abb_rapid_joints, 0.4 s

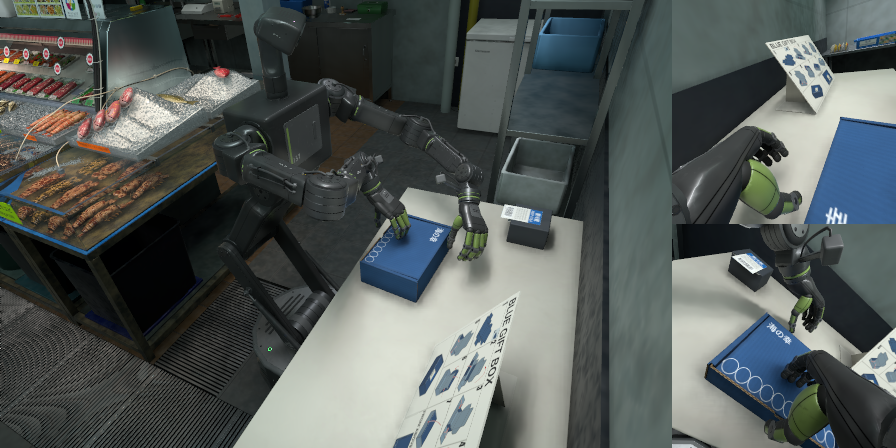R joints 89 12 -108 121 48 -87 113, 369 27 102, -6 0 -100, 100 5 -6, 62, tips 15 9 124, 20 85 125, 5 86 125, -13 85 122, -28 88 109. L joints 60 30 -68 71 98 -45 -12, 571 40 84, -18 -42 -89, -74 65 -16, 51, tips 15 -14 125, 21 -80 125, 4 -80 126, -13 -80 122, -28 -83 110. Torso joints 436. Base. Camera 813 -859 870, -47 65 -60, 84 54 -7
T_ROB_R: MoveAbsJ [89.0,11.6,-107.8,120.6,47.7,-87.0,112.7], vmax, fine, tool0;
T_ROB_R: g_MoveTo 61.8;
T_ROB_R: Set_thumb [14.9,8.6,124.4];
T_ROB_R: Set_index [20.3,84.7,125.5];
T_ROB_R: Set_middle [4.6,86.1,125.3];
T_ROB_R: Set_ring [-12.7,85.5,121.8];
T_ROB_R: Set_little [-27.6,88.3,109.1];
T_ROB_L: MoveAbsJ [60.4,29.8,-68.2,71.4,97.5,-44.5,-12.1], vmax, fine, tool0;
T_ROB_L: g_MoveTo 50.9;
T_ROB_L: Set_thumb [14.8,-14.0,124.5];
T_ROB_L: Set_index [21.0,-79.7,125.5];
T_ROB_L: Set_middle [4.2,-80.1,125.7];
T_ROB_L: Set_ring [-13.0,-80.3,121.6];
T_ROB_L: Set_little [-27.7,-82.5,109.5];
Set_torso [435.8];
Set_base [0.0,0.0,0.0];

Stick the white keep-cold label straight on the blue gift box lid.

T_ROB_R: MoveAbsJ [92.2,12.4,-103.4,122.3,52.8,-89.2,110.9], vmax, fine, tool0;
T_ROB_R: g_MoveTo 62.4;
T_ROB_R: Set_thumb [15.0,7.9,124.4];
T_ROB_R: Set_index [20.4,85.5,125.5];
T_ROB_R: Set_middle [3.6,85.4,125.3];
T_ROB_R: Set_ring [-12.7,85.8,121.8];
T_ROB_R: Set_little [-27.5,88.2,109.1];
T_ROB_L: MoveAbsJ [64.4,34.1,-66.0,76.0,98.4,-49.8,-8.4], vmax, fine, tool0;
T_ROB_L: g_MoveTo 51.4;
T_ROB_L: Set_thumb [15.0,-13.7,124.6];
T_ROB_L: Set_index [21.0,-79.8,125.5];
T_ROB_L: Set_middle [4.3,-80.3,125.7];
T_ROB_L: Set_ring [-13.0,-80.6,121.7];
T_ROB_L: Set_little [-27.7,-82.4,109.5];
